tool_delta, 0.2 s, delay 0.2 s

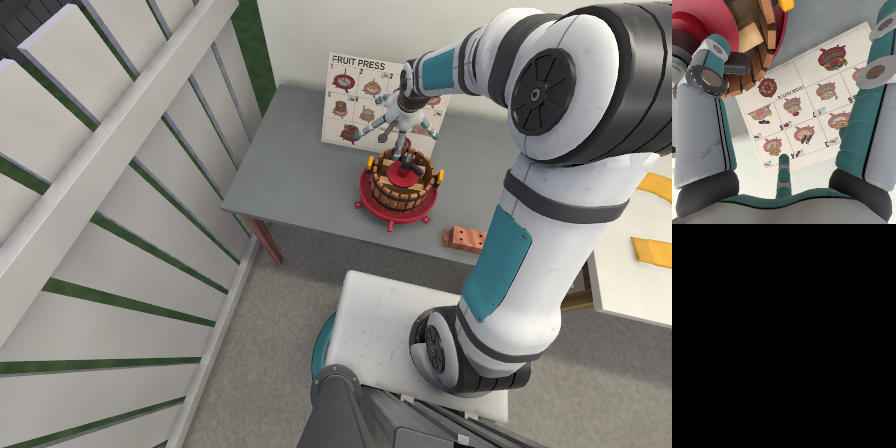R 177 609 603, 1 92 40, 2 -40 92, 158, tips 0 -93 145, 113 -37 129, 53 73 147, -53 73 147, -112 -36 130. Base. Camera 843, 0 91 42, 100 0 0

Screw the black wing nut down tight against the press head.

R440503504499500500500t500505503i500500500m500500500r500500500l498499498 B500500500
